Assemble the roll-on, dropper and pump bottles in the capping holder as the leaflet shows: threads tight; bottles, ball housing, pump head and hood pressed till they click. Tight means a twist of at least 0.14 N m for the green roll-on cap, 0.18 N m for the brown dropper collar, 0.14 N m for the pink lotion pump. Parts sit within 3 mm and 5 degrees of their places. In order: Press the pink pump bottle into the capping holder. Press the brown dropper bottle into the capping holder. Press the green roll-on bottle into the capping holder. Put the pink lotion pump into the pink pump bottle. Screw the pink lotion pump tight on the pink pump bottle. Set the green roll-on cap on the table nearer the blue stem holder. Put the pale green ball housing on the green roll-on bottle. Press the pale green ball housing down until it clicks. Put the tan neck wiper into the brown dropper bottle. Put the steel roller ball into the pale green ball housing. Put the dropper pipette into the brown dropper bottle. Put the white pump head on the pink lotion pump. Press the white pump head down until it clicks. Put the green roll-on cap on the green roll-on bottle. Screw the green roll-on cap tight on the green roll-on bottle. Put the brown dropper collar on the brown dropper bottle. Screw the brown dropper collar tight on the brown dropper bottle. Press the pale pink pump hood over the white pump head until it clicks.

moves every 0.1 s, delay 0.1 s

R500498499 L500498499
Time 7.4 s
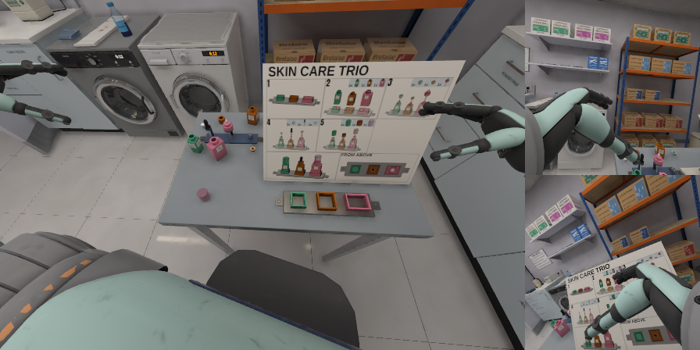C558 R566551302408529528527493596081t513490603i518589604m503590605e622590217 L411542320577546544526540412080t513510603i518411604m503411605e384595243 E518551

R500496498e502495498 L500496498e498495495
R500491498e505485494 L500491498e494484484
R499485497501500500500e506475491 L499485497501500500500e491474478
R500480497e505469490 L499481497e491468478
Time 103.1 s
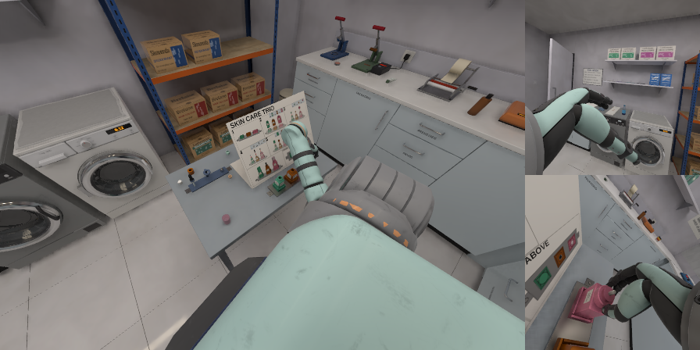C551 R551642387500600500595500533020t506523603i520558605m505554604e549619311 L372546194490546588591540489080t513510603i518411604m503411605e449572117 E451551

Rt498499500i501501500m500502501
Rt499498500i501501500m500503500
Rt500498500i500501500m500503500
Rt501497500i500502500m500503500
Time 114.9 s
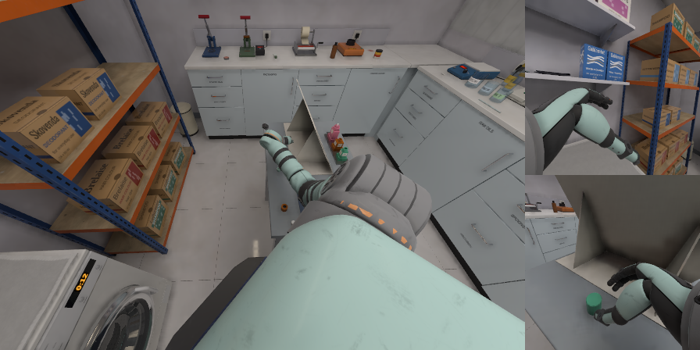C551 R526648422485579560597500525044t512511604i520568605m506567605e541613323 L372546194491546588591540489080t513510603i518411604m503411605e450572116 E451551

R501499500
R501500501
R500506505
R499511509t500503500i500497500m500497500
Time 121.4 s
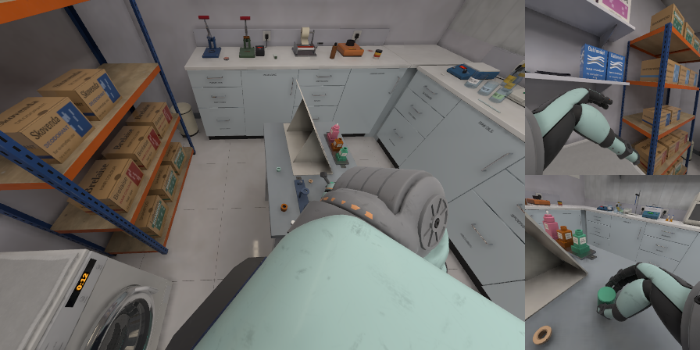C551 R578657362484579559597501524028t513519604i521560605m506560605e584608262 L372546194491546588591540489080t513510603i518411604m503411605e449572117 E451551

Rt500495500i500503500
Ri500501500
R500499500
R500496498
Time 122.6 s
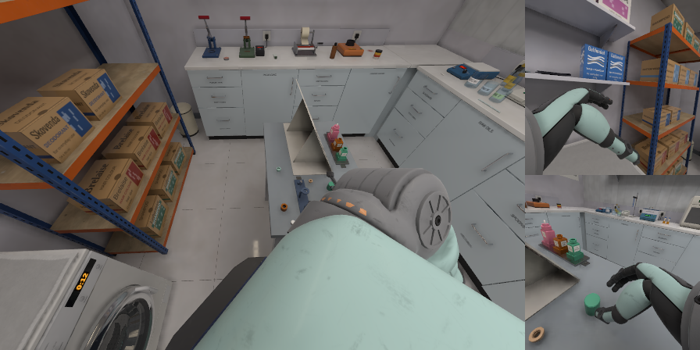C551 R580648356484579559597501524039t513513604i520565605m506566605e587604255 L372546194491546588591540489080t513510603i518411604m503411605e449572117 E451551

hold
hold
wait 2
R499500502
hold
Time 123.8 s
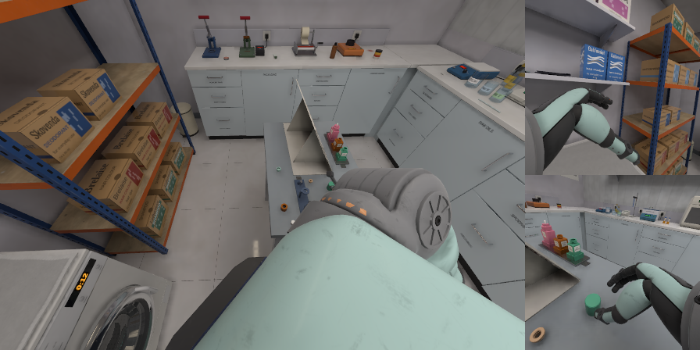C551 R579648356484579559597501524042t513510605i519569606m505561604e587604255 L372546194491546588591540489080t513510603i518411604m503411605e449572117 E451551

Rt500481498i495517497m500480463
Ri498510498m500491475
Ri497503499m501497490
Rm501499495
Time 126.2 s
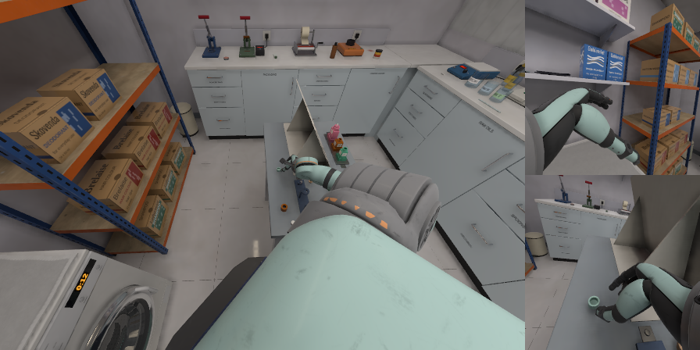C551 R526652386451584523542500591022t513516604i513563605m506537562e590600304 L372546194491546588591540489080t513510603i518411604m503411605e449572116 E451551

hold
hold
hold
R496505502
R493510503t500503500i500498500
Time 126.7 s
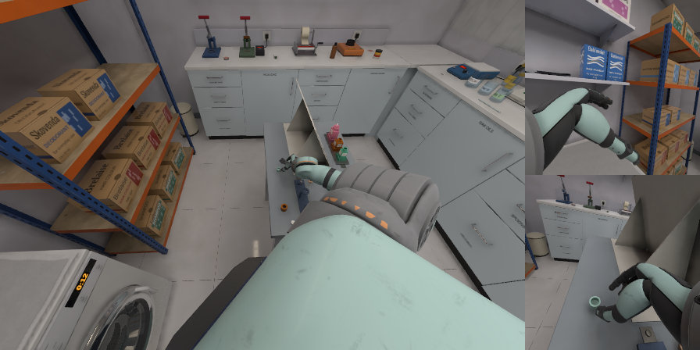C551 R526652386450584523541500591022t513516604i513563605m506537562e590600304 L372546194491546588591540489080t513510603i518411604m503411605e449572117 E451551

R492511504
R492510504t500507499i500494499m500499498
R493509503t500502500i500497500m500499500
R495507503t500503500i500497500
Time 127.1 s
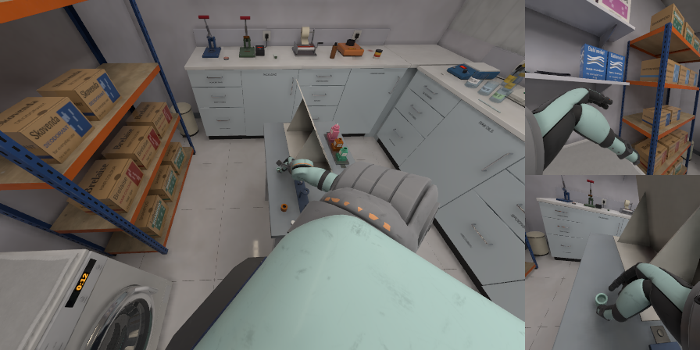C551 R523657388450584523541500591018t513519604i513561605m506537562e586603305 L372546194491546588591540489080t513510603i518411604m503411605e449572117 E451551

R497503502t500499501i500500501
Rt500502500i500498500
Rt500499500i500501500
Rt500503500i500497500
Rt500505500i500496500
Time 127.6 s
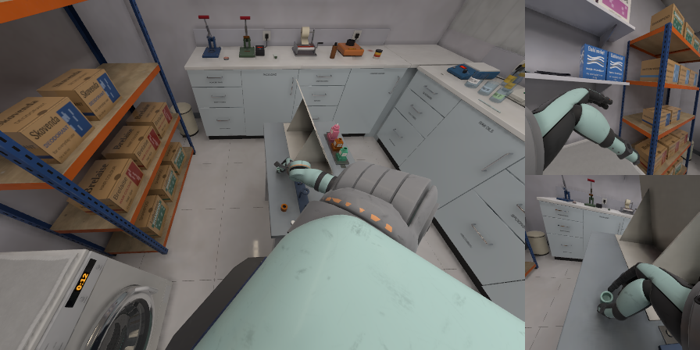C551 R522659388450584523541500591014t513521604i513558605m506536562e584605306 L372546194491546588591540489080t513510603i518411604m503411605e449572117 E451551

hold
Rt500504500i500495500
Rt500501500i500498500
Rt500505498i501494498m500500499
Rt500508497i501492497m500500497
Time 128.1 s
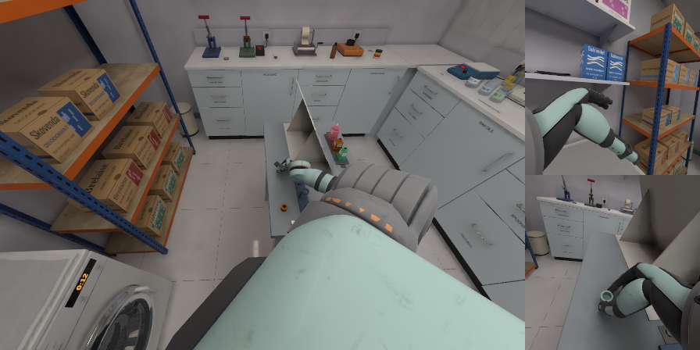C551 R522659388450584523541500591009t513524605i513555606m506536562e584605305 L372546194491546588591540489080t513510603i518411604m503411605e449572117 E451551

hold
Rt501509498i501492498m500500497
Rt501507499i501494499m500500497
Rt501504500i501496500
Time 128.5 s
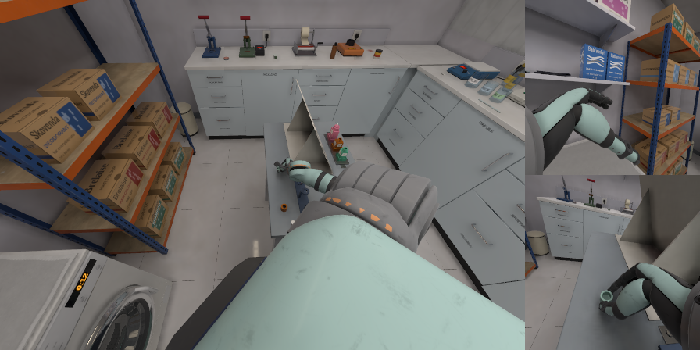C551 R522659388450584523541500591007t513525604i513554605m506536559e584605305 L372546194491546588591540489080t513510603i518411604m503411605e449572117 E451551

R500498500i500496499m500500498
R499492500m500501499
R497484499t500504499
R492477495499502501500e504496501
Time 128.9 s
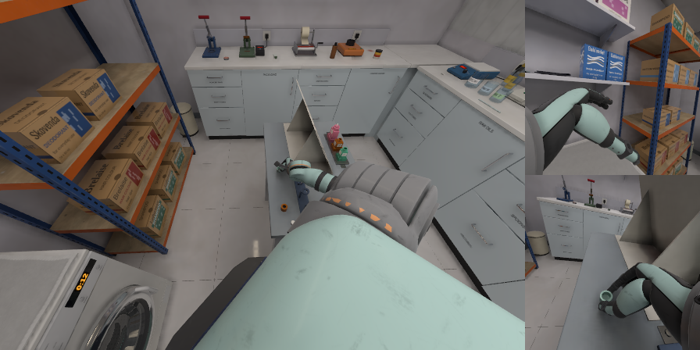C551 R522658388450584523541500591008t513524605i513554605m506536557e584604305 L372546194491546588591540489080t513510603i518411604m503411605e449572117 E451551

R486472490499503500500
R480467485500503500500
R475464483500503500500
R476467484500504500500t500506498i501495499
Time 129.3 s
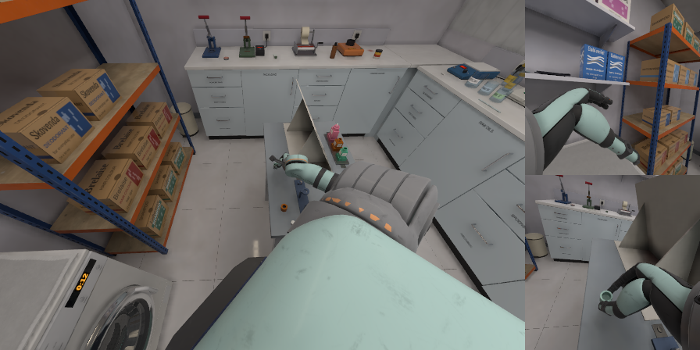C551 R516646384451584524544500590009t513524605i513554605m506537557e584605305 L372546194490546588591540489080t513510603i518411604m503411605e449572117 E451551

R480472486500504500500t500507498i501494499m500500499e485511500
R484479490
R489485493500501500500t500506499m500500498
R494492497500501500500t501505499
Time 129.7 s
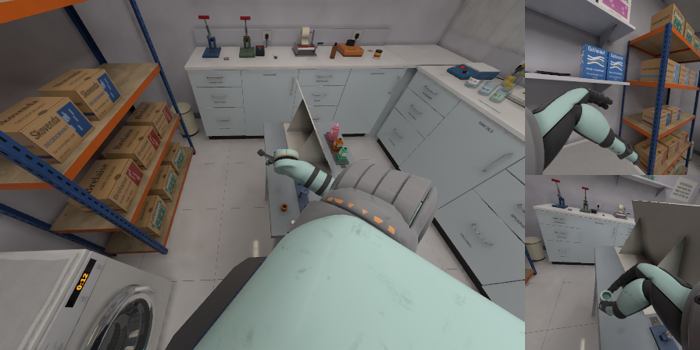C551 R508634378452584527549500587008t513525604i513554605m506537556e578610304 L372546194491546588591540489080t513510603i518411604m503411605e450572117 E451551

Rt501503499i501496499m499500500
hold
Rt500504499m500500502
R500499500i500496499
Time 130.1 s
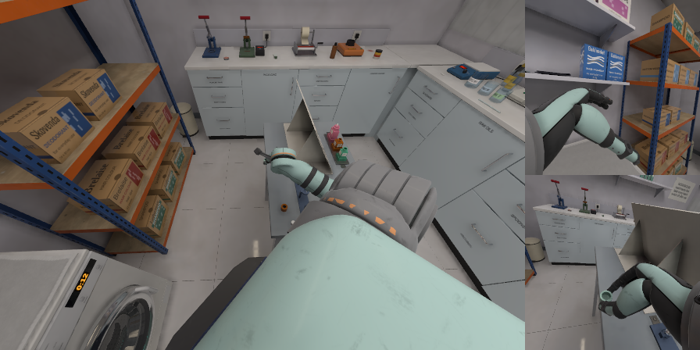C551 R506632376452584527550500587009t513524604i513554605m505537555e576611304 L372546194491546588591540489080t513510603i518411604m503411605e450572117 E451551

B497499502
B492497505
B486494510
B481492514
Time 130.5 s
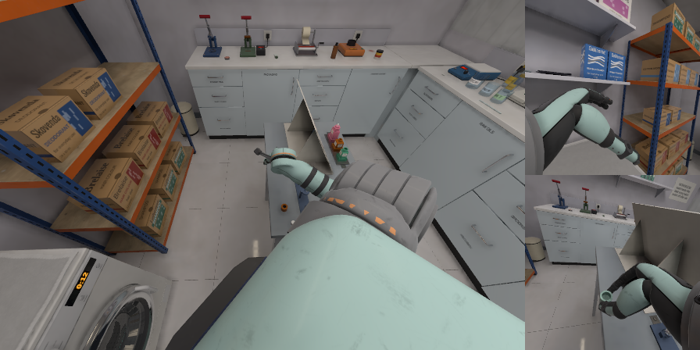C551 R506632376453584527549500587009t513524604i513554605m506537557e578611304 L372546194491546588591540489080t513510603i518411604m503411605e451572116 E451551

B475490517
B470488521
B465486524
B460484528
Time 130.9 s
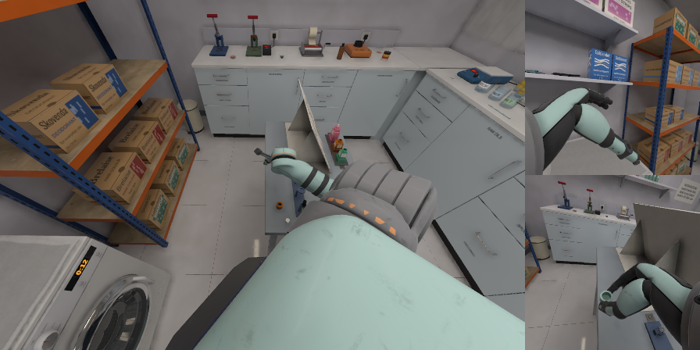C551 R506632376453584527549500587009t513524604i513554605m506537557e579611304 L373546194491546588591540489080t513510603i518411604m503411605e454572115 E451551

B456481531
B452479534
B448478536
B444477539
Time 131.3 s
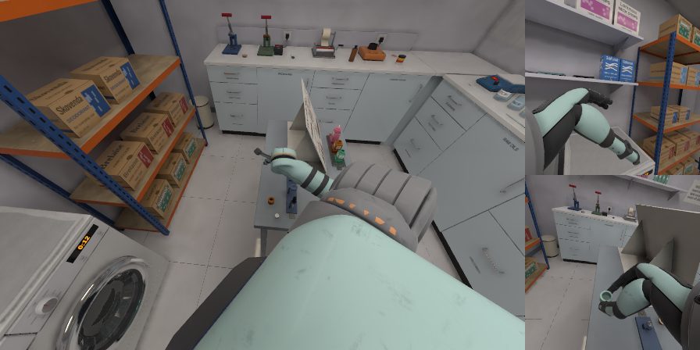C551 R506632376453584527549500587009t513524604i513554605m506537557e577611304 L372546194491546588591540489080t513510603i518411604m503411605e451572117 E451551

B442475541
B440474543
B437473544
B435472545
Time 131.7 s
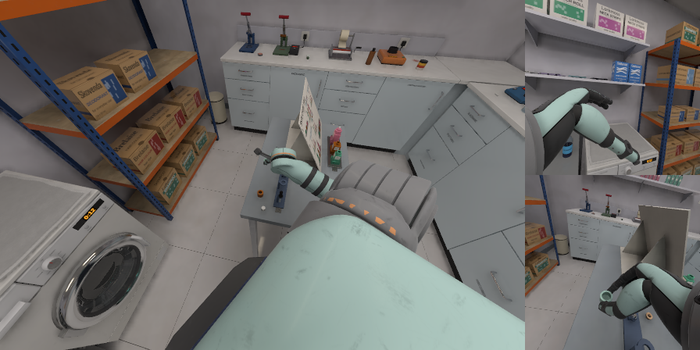C551 R506632376452584527549500587009t513524604i513554605m506537557e577611305 L372546194491546588591540489080t513510603i518411604m503411605e450572117 E451551

B434471547
B434471547
R501500502 B433471547
B433471547
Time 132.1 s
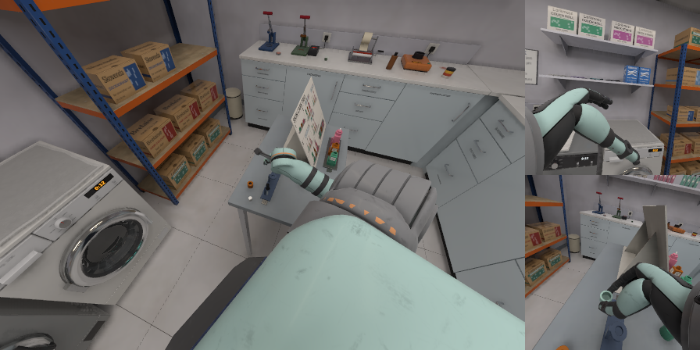C551 R506632377452584527549500587009t513524604i513554605m506537557e579611305 L372546194491546588591540489080t513510603i518411604m503411605e456572115 E451551

B435471547
B436472546
B437473544
B439474542
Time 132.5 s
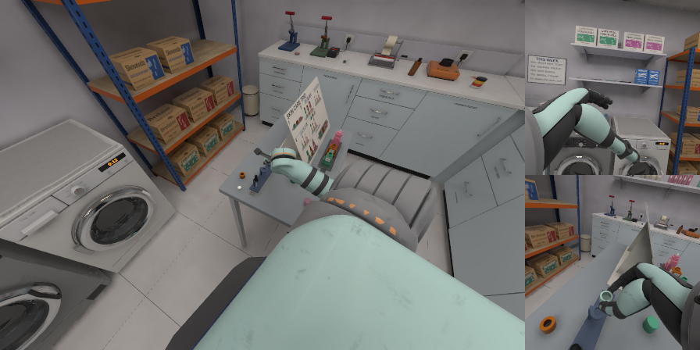C551 R506632377452584527549500587009t513524604i513554605m506537557e578611305 L372546194490546588591540489080t513510603i518411604m503411605e455572115 E451551

B442475541
B445476539
B448477537
B451480534
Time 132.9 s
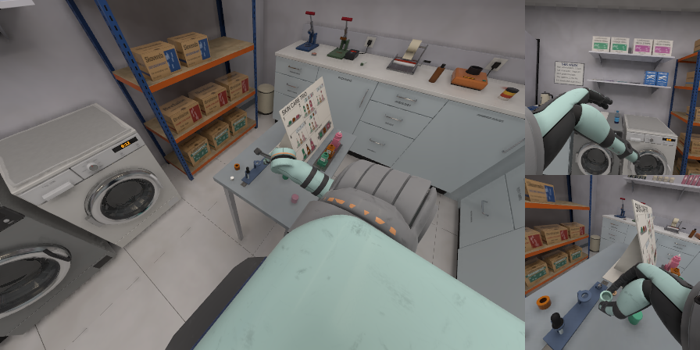C551 R506632377452584527549500587009t513524604i513554605m506537557e576611305 L372546194490546588591540489080t513510603i518411604m503411605e449572117 E451551

B456482531
B460483528
B465485525
B470488521
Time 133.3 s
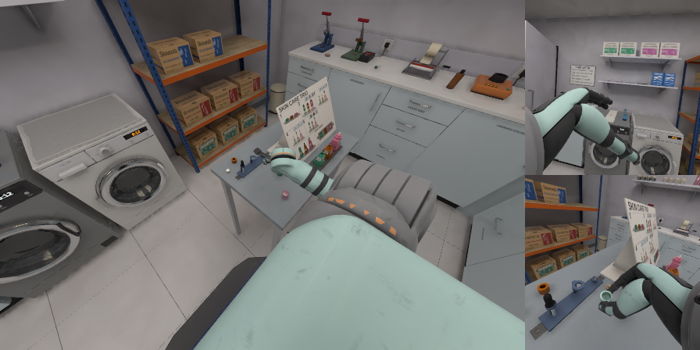C551 R505632377452584527549500587009t513524604i513554605m506537557e575611305 L372546194490546588591540489080t513510603i518411604m503411605e448572117 E451551

B475490517
B480492514
B486494510
B492497506
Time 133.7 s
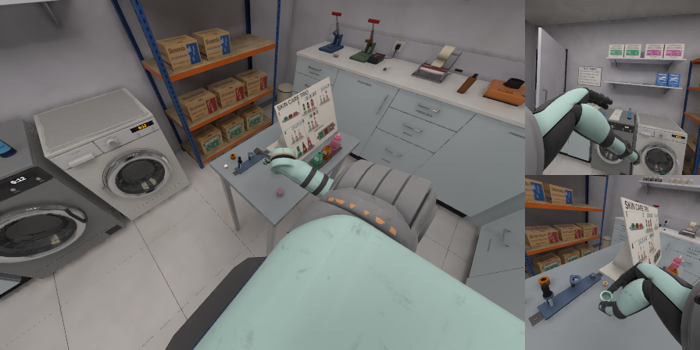C551 R505632377452584527549500587009t513524604i513554605m506537557e575611305 L372546194490546588591540489080t513510603i518411604m503411605e448572117 E451551

B496498502
B497493502
B495484504
B491473506
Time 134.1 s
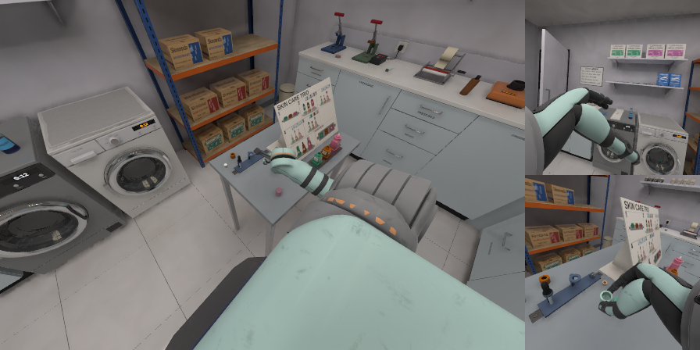C551 R506632377453584527549500587009t513524604i513554605m506537557e577611305 L372546194491546588591540489080t513510603i518411604m503411605e450572117 E451551

B486462508
B483453511
B481447513
B480443513
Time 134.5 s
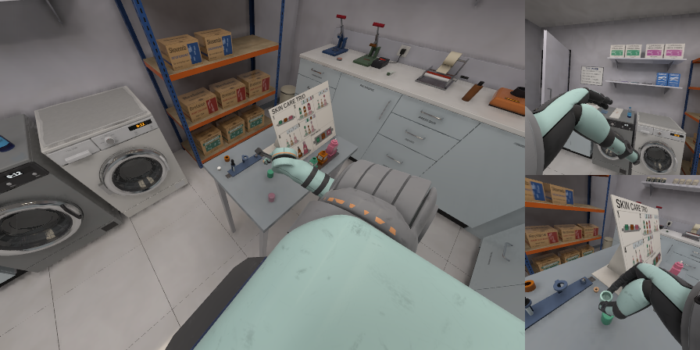C551 R507632377453584527549500587009t513524604i513554605m506537557e579611305 L373546195491546588591540489080t513510603i518411604m503411605e452572117 E451551

B479440514
B479439514
B479441514
B481445513
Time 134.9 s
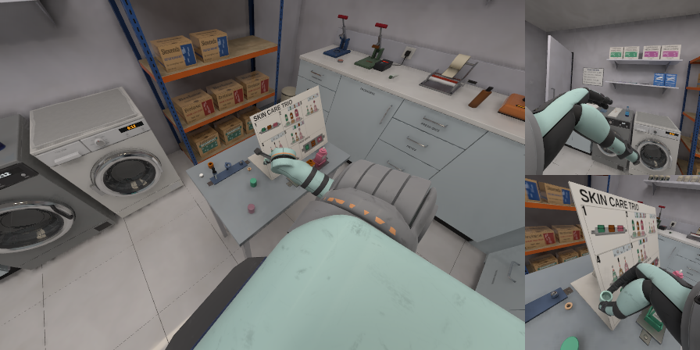C551 R506632376452584527549500587009t513524604i513554605m506537557e576611304 L372546194491546588591540489080t513510603i518411604m503411605e449572117 E451551

B482450512
B485457510
B488466508
B492477506
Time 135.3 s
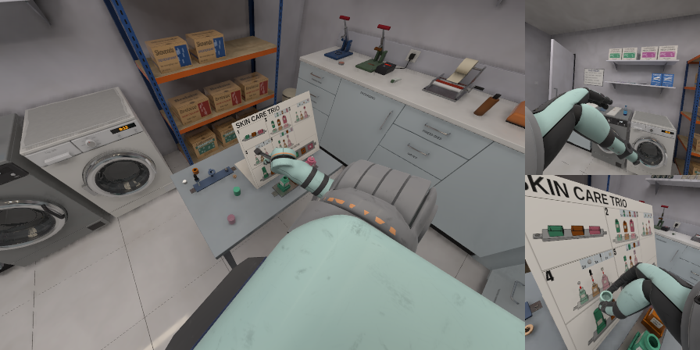C551 R505632376452583527549500587009t513524604i513554605m506537557e575611303 L372545194490546588591540489080t513510603i518411604m503411605e448572116 E451551

B495488503
hold
hold
hold
